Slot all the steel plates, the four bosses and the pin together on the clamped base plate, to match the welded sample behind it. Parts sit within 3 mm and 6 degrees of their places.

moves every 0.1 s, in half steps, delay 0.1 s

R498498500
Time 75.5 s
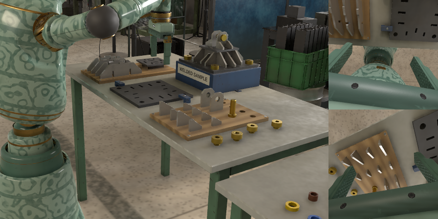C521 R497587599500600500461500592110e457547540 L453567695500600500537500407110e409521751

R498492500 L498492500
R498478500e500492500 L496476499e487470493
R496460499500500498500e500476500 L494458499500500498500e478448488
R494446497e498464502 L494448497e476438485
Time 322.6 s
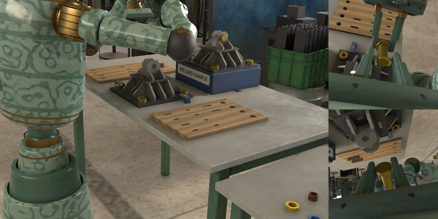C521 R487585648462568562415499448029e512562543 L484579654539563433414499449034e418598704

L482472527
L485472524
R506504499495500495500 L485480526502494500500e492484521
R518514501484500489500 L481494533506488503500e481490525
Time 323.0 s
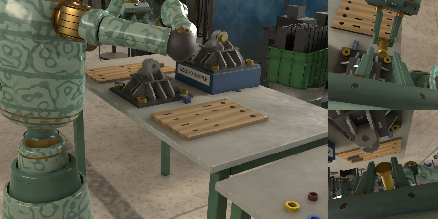C521 R488586648463570561415500448029e512562543 L481574660540564434415499448034e416594710

R528524503469500482500 L473510556511476508500e462490539
R534532505456498473500 L464528581518462514500e440486556
R536540501447498467500 L457540594521452518500e427480561
R535544497444498465500 L453542595522444525500e425468561
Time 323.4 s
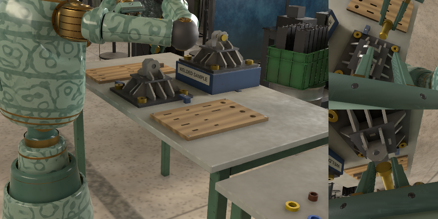C521 R494593649476590537415499447029e514553556 L474579675548574453431499428034e404591720

R529554496453500468500 L454540591521442529500e432456556
R517570495469500480500 L457536587519440530500e439448551
R507572495484500489500 L457536583514442531500e446444545
R503558496 L456534581510442533500e454440538
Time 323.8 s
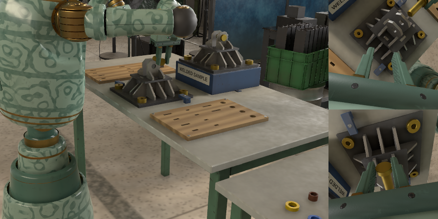C521 R499607648491599513415499447029e513551569 L465587694544588485468500405034e391581731

R500534498 L452534580508442534500e459444531
R498514498 L450532580503440535500e462446525
L450532580499440535500e464452519
R498498500 L447534581497440534500e464460515
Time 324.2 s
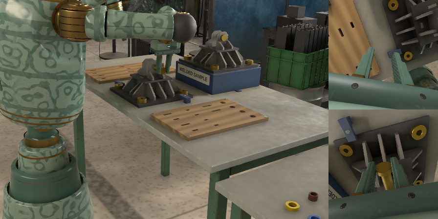C521 R499612648492599513415500447029e513554569 L455594711523597502511500401034e382571736

L445536583493444533500e463470511
L445536583492450529500e462480507
L453530572492460521500
L465522552495474513500
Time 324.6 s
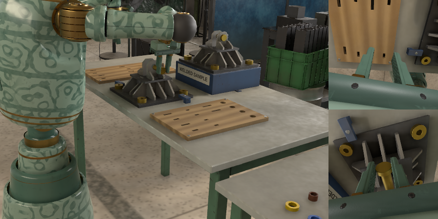C521 R499612648491599513415500447029e513554569 L444601728502600502546501411034e374566738

L480512531497488507500
L491504513499496504500
hold
hold
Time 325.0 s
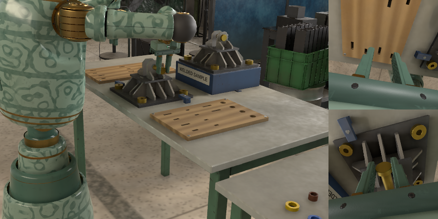C521 R499612648491599513415500447029e513554569 L441603732498600500551501414034e373565738

hold
hold
hold
R500496500
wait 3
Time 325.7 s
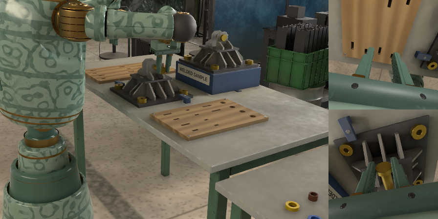C521 R499612648491599513415500447029e513554569 L441603732498600501551501414034e373565738

R497498507500498500500
R493498515
R491498517
R491498515
R486498522
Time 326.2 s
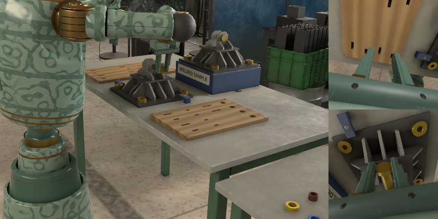C521 R497612651491599513416499446029e513554572 L441603732498600501551501414034e373565738

R480498529
R479498533
R482498527
R486498522
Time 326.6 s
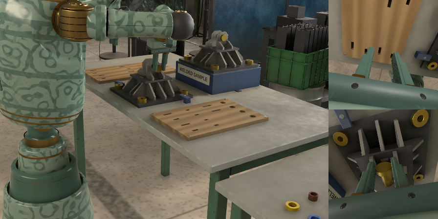C521 R494612657491599512416499446029e511554579 L441603732498600501551501414034e373565738

R486498518
R486498520
R486498518
R492498511
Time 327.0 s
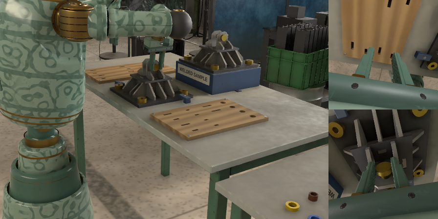C521 R491612661491599513416499446029e510554583 L441603732498600501551501414034e373565738

R497498504
hold
hold
R498498500500500500513
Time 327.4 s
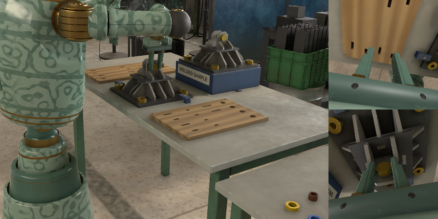C521 R490612662491599513416499446029e510554584 L441603732498600501551501414034e373565738

hold
hold
hold
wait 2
R500476500
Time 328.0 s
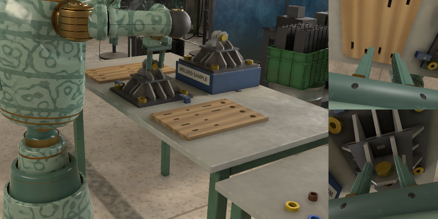C521 R490612662491599513416499446042e510554584 L441603732498600501551501414034e373565738

R500454498
R502446492
R507456483
R520474459
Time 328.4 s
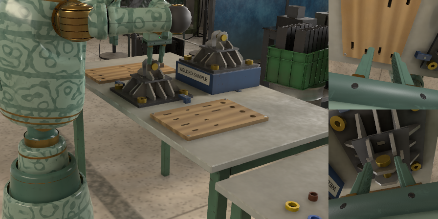C521 R491603661491599513416499446042e510548582 L441603732498600501551501414034e373565738

R534490431498500498500
R545498405496500497500
R552500390494500497500
R555502384493500497500
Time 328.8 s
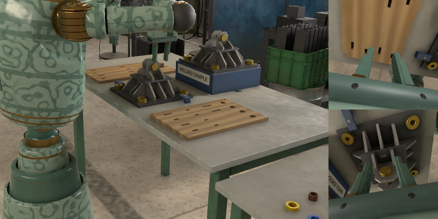C521 R499601645493599512416500446042e514547564 L441603732498600500551501414034e373565738

R557504383493500497500
R557504383493500497500
R555504382491500496500
R555504382491498496500
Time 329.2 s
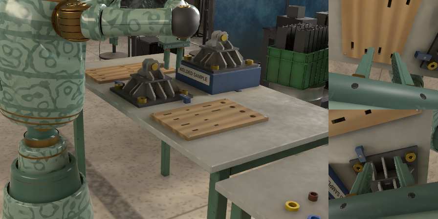C521 R511602621496600507416500446042e512547542 L441603732498600500551501414034e373566738

R557502385493500497500
R554502388494500499500
R549502395494500499500
R538504420
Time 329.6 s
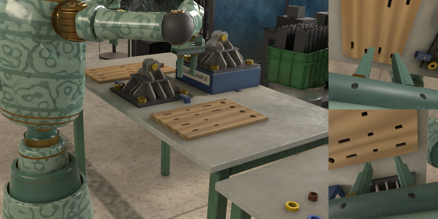C521 R522602598498600503416500446042e506549524 L441603732498600500551501414034e373565738

R527502444496500497500
R514500472
hold
hold
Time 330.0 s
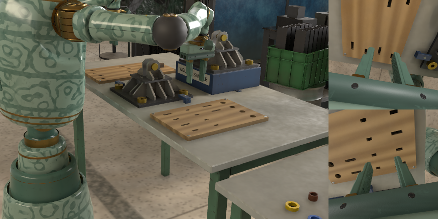C521 R527603588499600501416500446042e503549519 L441603732498600501551501414034e373565738

hold
hold
hold
hold
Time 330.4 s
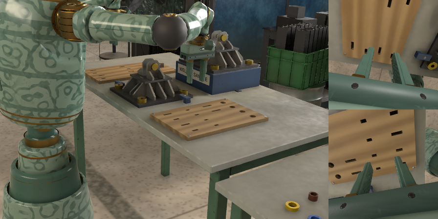C521 R527603588499600501416500446042e503549519 L441603732498600501551501414034e373565738

hold
hold
hold
hold
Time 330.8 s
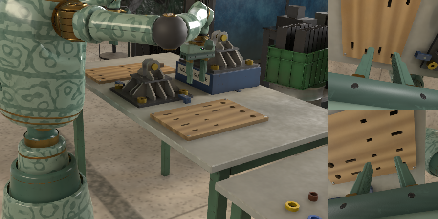C521 R527603588499600501416500446042e503549519 L441603732498600501551501414034e373565738

done
